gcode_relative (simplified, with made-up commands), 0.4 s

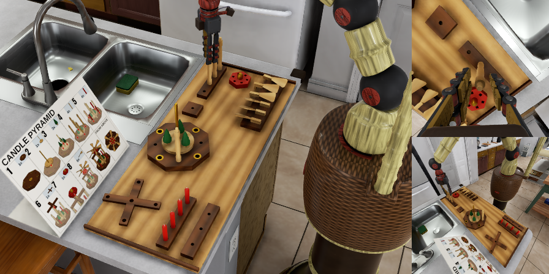R 650 -323 159, -1 1 -100, 71 -70 -1, 34. Base. Camera 94 1247 1385, 24 -67 -70, -94 -34 0

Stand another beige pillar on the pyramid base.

G91 G1 X-1.2 Y0.7 Z-6.6
